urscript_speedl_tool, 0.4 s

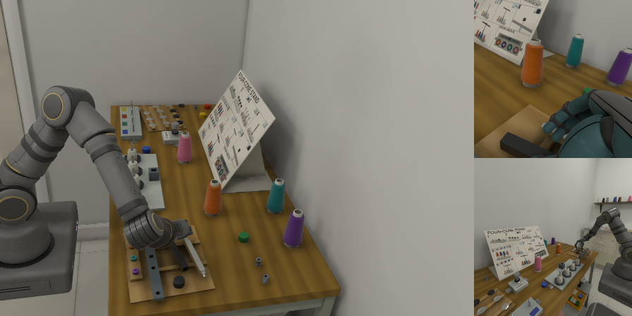R -97 721 812, -28 82 50, 87 0 49, 28, tips 13 19 105, 18 60 105, 3 60 105. Base. Camera 780, 5 51 86, 100 -10 0

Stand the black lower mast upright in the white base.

speedl(in_tool([-0.028, -0.002, 0.036, 0.00, 0.00, 0.00]), a=5)
rq_move(167)
set_thumb([0.000, 0.000, 0.000])
set_index([0.000, 0.000, 0.000])
set_middle([0.000, 0.000, 0.000])
set_base([0.000, 0.000, 0.000])
